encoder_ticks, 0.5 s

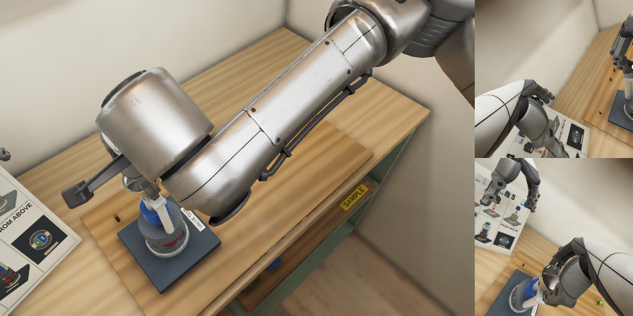R joints 106 31 -80 114 69 -86 102, 572 117 1073, 0 1 -100, 100 10 0, 50, tips 13 17 134, 25 82 135, 7 83 135, -11 44 68. L joints 60 71 -33 114 76 -81 33, 655 310 1092, 0 0 -100, -94 34 0, 104, tips 9 10 133, 25 -112 135, 6 -113 135, -11 -113 131. Torso joints 654. Base. Camera 257 125 1491, 52 -29 -80, -52 -86 -2
3255,2401,1140,3343,2836,1075,3213,50,13,17,134,25,82,135,7,83,135,-11,44,68,2730,2856,1676,3343,2916,1126,2423,104,9,10,133,25,-112,135,6,-113,135,-11,-113,131,654,0,0,2048

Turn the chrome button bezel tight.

3273,2387,1131,3331,2858,1044,3268,34,13,20,134,25,81,135,7,81,135,-11,44,68,2730,2856,1677,3343,2917,1126,2423,104,9,10,133,25,-112,135,6,-113,135,-11,-113,131,654,0,0,2048
